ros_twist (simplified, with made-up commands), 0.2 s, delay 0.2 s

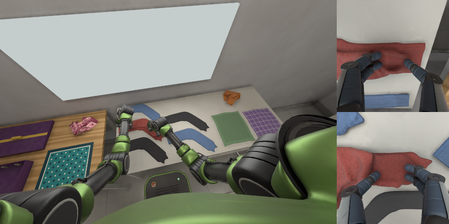R 489 25 820, 0 0 -100, -69 -72 0, 53, tips 0 -37 145, 12 33 146, -12 34 146. L 578 253 820, 0 0 -100, 5 100 0, 48, tips 0 33 146, 12 -33 146, -12 -31 146. Base. Head -11 57. Camera 102 -12 1700, 53 -10 -84, -19 -98 0

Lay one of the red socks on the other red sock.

right_twist: {linear: {x: -0.008, y: -0.010, z: -0.002}, angular: {x: 0.00, y: 0.00, z: 0.00}}
right_gripper: {position: 0.053}
right_thumb: {thumb_x: 0.000, thumb_y: 0.084, thumb_z: -0.004}
right_index: {index_x: 0.000, index_y: -0.081, index_z: -0.002}
right_middle: {middle_x: 0.000, middle_y: -0.075, middle_z: -0.001}
left_twist: {linear: {x: -0.001, y: 0.013, z: 0.001}, angular: {x: 0.00, y: 0.00, z: 0.00}}
left_gripper: {position: 0.063}
left_thumb: {thumb_x: 0.000, thumb_y: -0.043, thumb_z: 0.001}
left_index: {index_x: 0.000, index_y: 0.029, index_z: -0.001}
left_middle: {middle_x: 0.000, middle_y: 0.037, middle_z: 0.007}
cmd_vel: {linear: {x: 0.000, y: 0.000}, angular: {z: 0.00}}
head: {pan: 0.00, tilt: 0.00}
